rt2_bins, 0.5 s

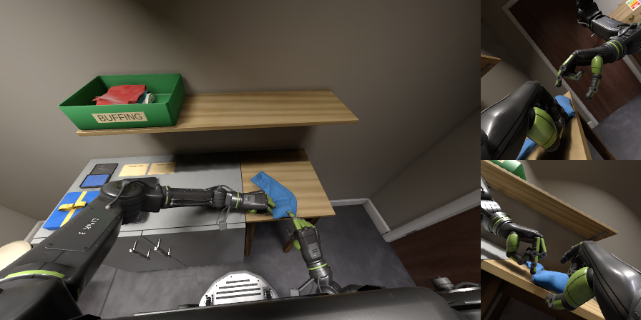R 310 -205 841, 85 23 -48, 49 0 87, 43, tips 15 7 124, 15 87 125, 6 43 74, -10 40 66, -22 39 59. L 360 -150 823, -9 -66 -75, 11 74 -66, 0, tips 21 -44 80, 18 -47 124, 6 -43 74, -10 -40 66, -22 -38 60. Base. Camera 100 -8 1441, 67 -5 -74, -8 -100 0

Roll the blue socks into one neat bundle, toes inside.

0 144 128 121 129 126 128 141 128 128 128 128 128 128 128 128 128 128 128 128 128 128 128 128 128 128 128 128 128 255 128 128 128 128 128 128 128 128 128 128 128 128 128 128 128 128 128 128
